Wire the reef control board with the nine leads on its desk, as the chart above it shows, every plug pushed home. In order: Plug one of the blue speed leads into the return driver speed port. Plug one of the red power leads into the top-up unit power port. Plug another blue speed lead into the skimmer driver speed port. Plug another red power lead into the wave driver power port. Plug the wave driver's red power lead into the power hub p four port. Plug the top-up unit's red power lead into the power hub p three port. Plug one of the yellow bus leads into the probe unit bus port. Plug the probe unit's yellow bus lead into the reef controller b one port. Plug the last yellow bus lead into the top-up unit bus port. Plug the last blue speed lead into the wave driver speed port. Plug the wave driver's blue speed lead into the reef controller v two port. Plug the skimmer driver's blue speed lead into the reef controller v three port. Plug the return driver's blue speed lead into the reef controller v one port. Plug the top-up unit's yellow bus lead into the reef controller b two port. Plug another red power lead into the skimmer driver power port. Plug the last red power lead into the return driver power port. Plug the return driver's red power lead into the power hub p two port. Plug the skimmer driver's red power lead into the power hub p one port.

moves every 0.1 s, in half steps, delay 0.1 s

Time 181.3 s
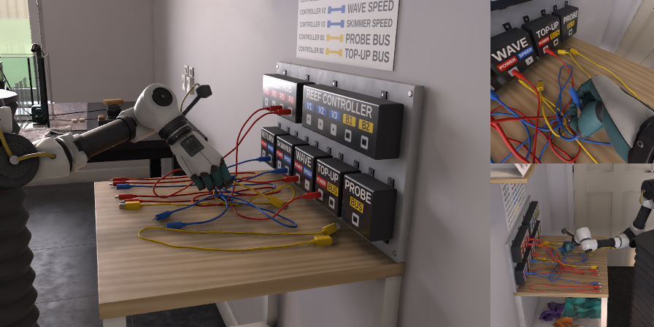C515 R491580501538586535554510416000t516541606i520550607m507545562r490543555l478542551e396557458

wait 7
R501510482493502498500
R504522465488502497500
R506532454485504496500
R506530451486502495500
R502530432
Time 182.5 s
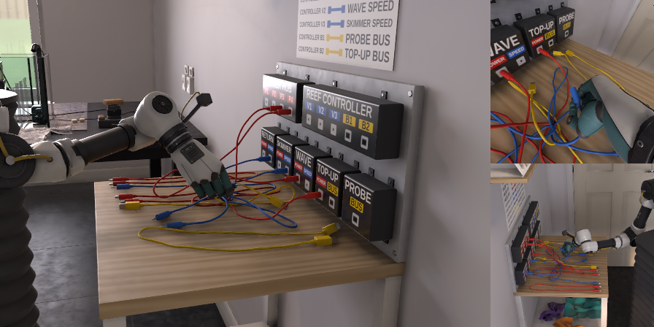C515 R492585495540587529553504415000t516541606i520550607m507545562r490543555l478542551e395556455

R498528420496498498500
R495526439
R495522469
R496512495
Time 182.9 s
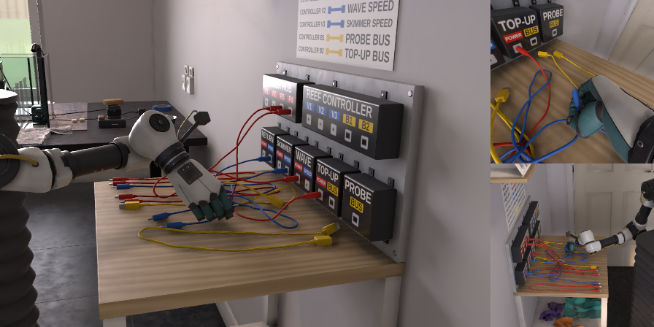C515 R492591481541588525553500415000t516541606i520550607m507545562r490543555l478542551e395553441

R498504501
hold
hold
hold
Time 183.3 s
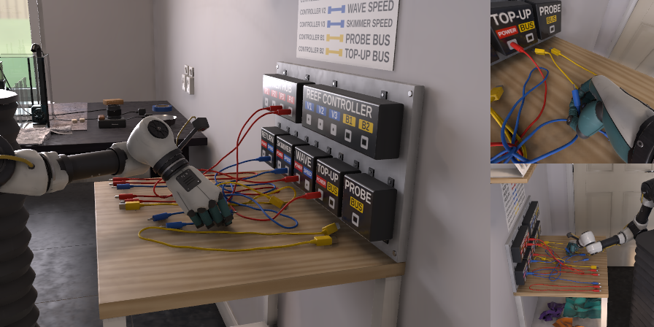C515 R492593480541588525553500415000t516541606i520550607m507545562r490543555l478542551e394553440

Rt503513492i502489492m500499501r500500501l500500501
Rt502503497i500499497m500499505r500500503l500500503
Rt501491501i498512500m500498508r500499505l501498506
Rt501485502i498516501m500499506r500498505l501498506
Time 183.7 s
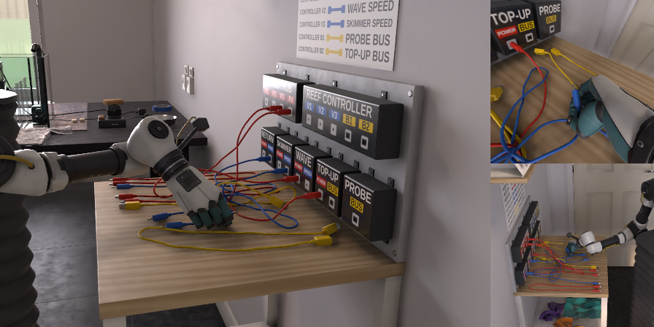C515 R492593480541588525553500415000t516541606i520551607m507544564r490543557l478542552e394553440

Rt501484502i498514501l500499503
Rm500500502r500500502l500500502
Rt500498499i500502500m499500505r500500502l500500502
Rr500500502
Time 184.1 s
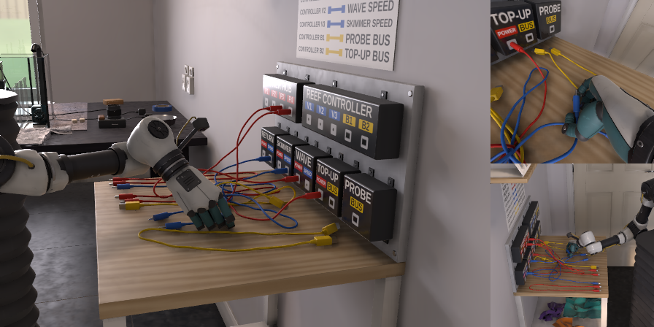C515 R492593480541588525553500415013t518526607i517566608m507543570r490541562l478540557e394553440

R498492501t500502499r500500502
R496484501t500501500r500500502l501499501
R492476499500502500500
R482472493500506500500r500499501
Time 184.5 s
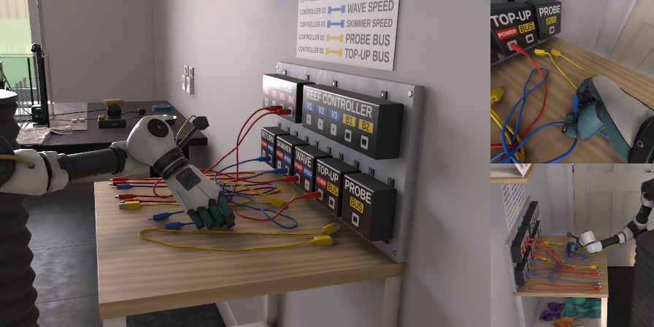C515 R491592480541588525553500415014t518527606i518567608m506543575r490541565l478539559e394553440

R476470490500510500500r500499501
R475468489500512500500
R475468489500512500500
R475470489500510500500
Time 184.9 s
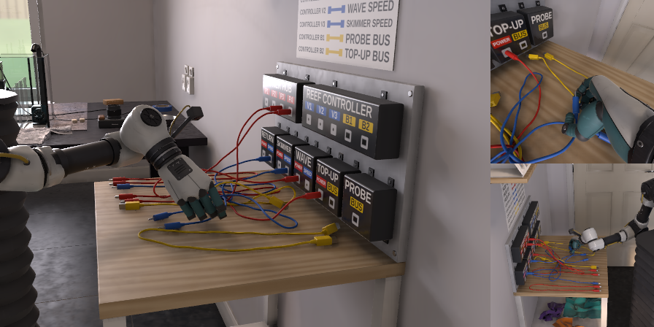C515 R488587478542587524549500413014t518527607i518567608m506543575r490540566l479539560e393552437

R480476493500508500500
Rt499500500
R497494500
hold
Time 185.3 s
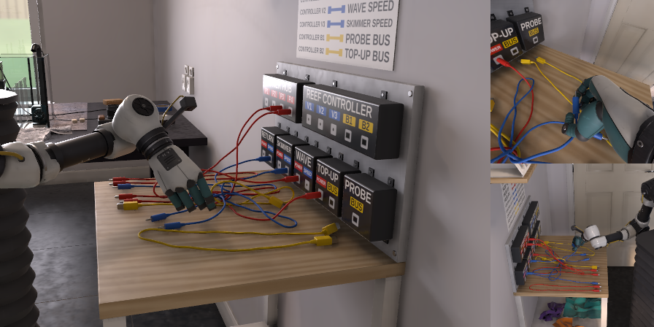C515 R484582476544587521543500410014t518527607i518567608m506543575r490540566l479539560e392551436

hold
R512522506
R523544511499502498500
R523552511
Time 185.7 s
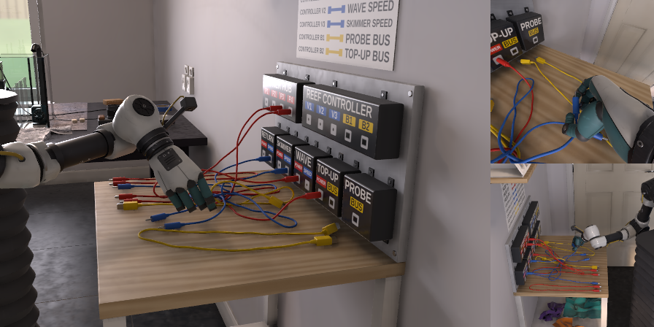C515 R485584476544587521543500410014t517527607i518567608m506543575r490540566l479539560e392552436

R517542510500500500500
R508526504
hold
hold
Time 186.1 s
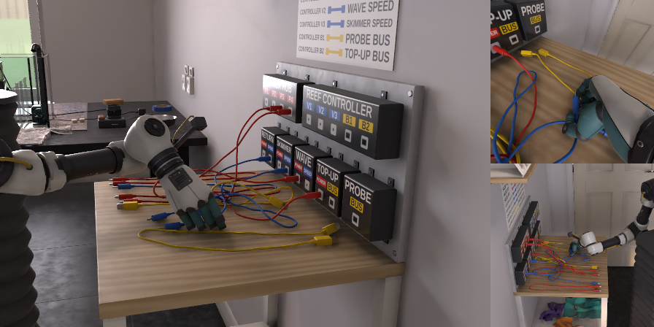C515 R489593477544587520543500409014t517527607i518567608m506543575r490540566l479539560e392554442

hold
hold
Rt499491501i498509500
Rt499490502
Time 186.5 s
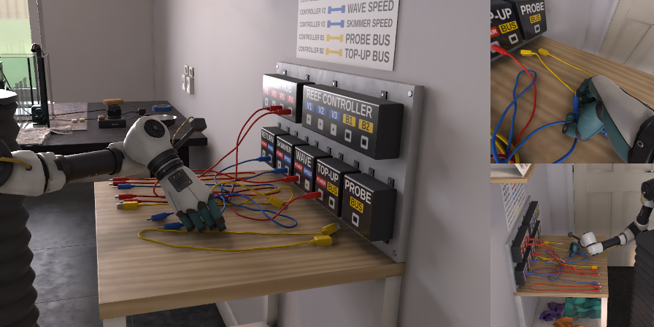C515 R489593477544587521543500410014t517527607i518567608m506543575r490540566l479539560e392554442

Rt499492500
hold
Rt500498498
Rt500499499
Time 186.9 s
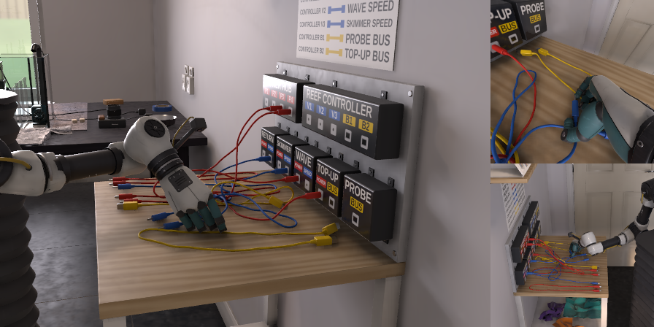C515 R489593477544587521543500410028t516517607i516576608m506543575r490540566l479539560e392554442

Rt500500499
hold
Rt500501500
Rt500499500
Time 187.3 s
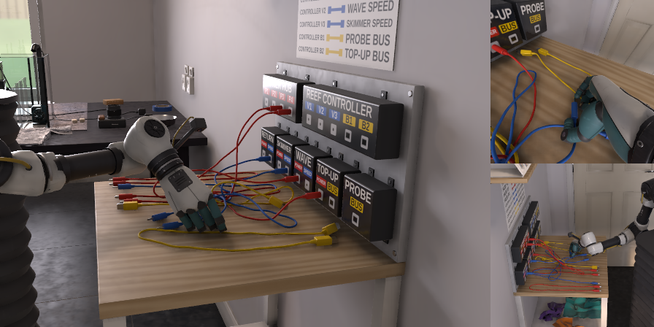C515 R489593477544587521543500410028t516517606i516576608m506543575r490540566l479539560e392554442

R501492502t500499500
R506482501
R513470501
R520460500
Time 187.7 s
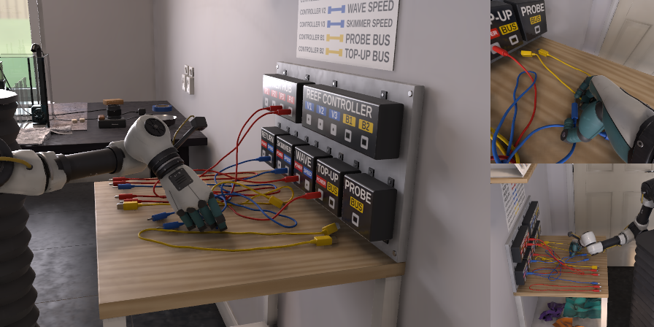C515 R489592477544587521542500409028t516517607i516576608m506543575r490540566l479539560e393553441

R525454497
R529450496
R523458498
R512476499
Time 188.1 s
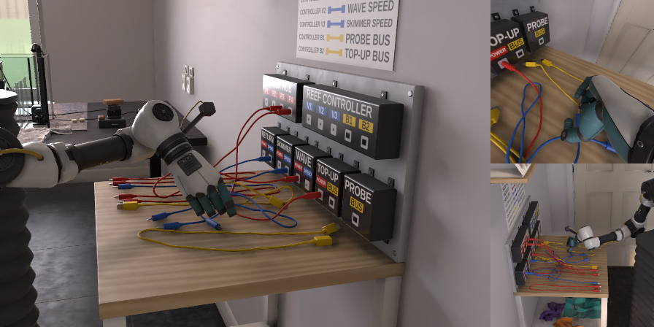C515 R494584476544587521543500409028t516517607i516576608m506543575r490540566l479539560e399551439

hold
R498496501
hold
hold
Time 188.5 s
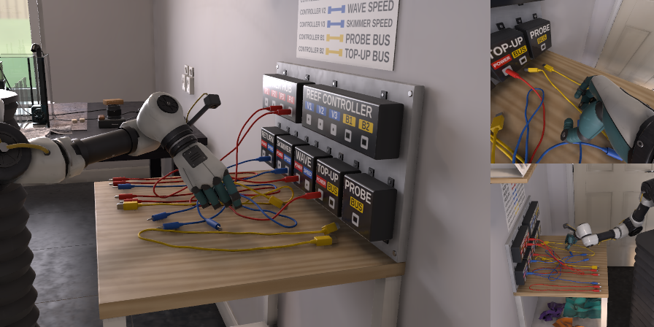C515 R496581476544587521543500409028t516517607i516576608m506543575r490540566l479539560e401550439

hold
R500498503
hold
hold
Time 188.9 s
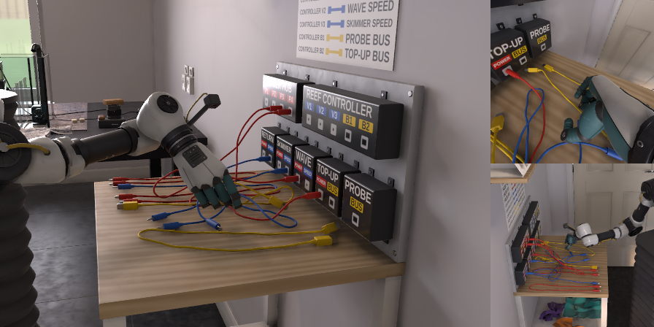C515 R496581476544587521543500409028t516517607i516576608m506543575r490540566l479539560e401550439

hold
R510480493497500500500t501505500i501495500
R526466481
R551472461497500500500i501495500
